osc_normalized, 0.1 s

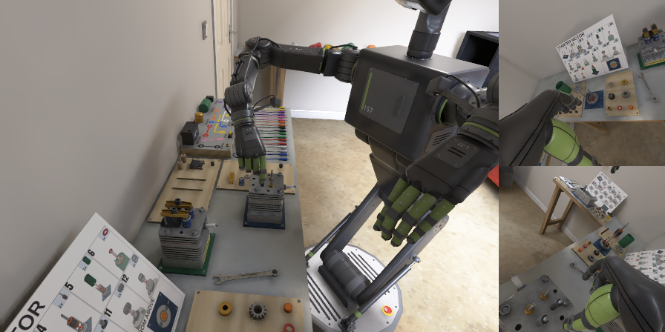R 467 -54 177, -6 7 -100, 20 98 6, 47, tips 15 3 126, 15 86 121, 6 44 74, -10 40 66, -21 39 60. L 405 344 339, 0 0 -100, -100 0 0, 96, tips 15 12 123, 21 -106 124, 4 -106 125, -13 -107 122, -28 -104 102. Base. Camera 780 530 652, -36 -74 -56, -90 43 2

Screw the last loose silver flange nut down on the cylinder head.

[-0.002, 0.004, -0.029, 0.002, -0.067, 0.191, 0.14, 0.001, 0.007, -0.008, 0.000, -0.011, -0.004, 0.000, 0.000, 0.000, 0.000, 0.000, 0.000, 0.000, 0.000, 0.000, 0.000, 0.000, 0.000, 0.000, 0.000, 0.000, -1.00, 0.000, 0.000, 0.000, 0.000, 0.000, 0.000, 0.000, 0.000, 0.000, 0.000, 0.000, 0.000, 0.000, 0.000, 0.000, 0.000, 0.000, 0.000]
